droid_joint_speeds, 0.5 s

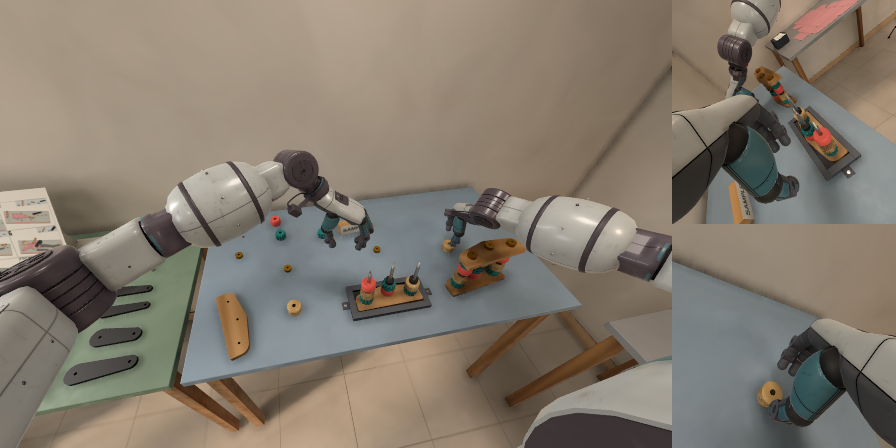R joints 38 72 -46 96 36 -53 66, 641 -589 856, 1 1 -100, 87 -50 0, 50, tips 21 23 153, 33 93 155, 9 94 154. L joints 78 18 -76 90 89 -66 -38, 598 -179 987, -1 0 -100, 23 97 0, 50, tips 21 -22 153, 33 -93 154, 9 -93 155. Torso joints 545. Camera 138 -22 1528, 69 -19 -70, -27 -96 0

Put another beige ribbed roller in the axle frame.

[-0.06, -0.11, -0.04, -0.14, -0.12, 0.11, 0.04, 0.66, 0.000, 0.013, 0.000, 0.000, -0.011, 0.000, 0.000, -0.012, 0.000, 0.04, 0.14, 0.05, -0.24, -0.37, 0.26, 0.74, 0.58, 0.000, 0.000, 0.000, 0.000, 0.000, 0.000, 0.000, 0.000, 0.000, 0.001]
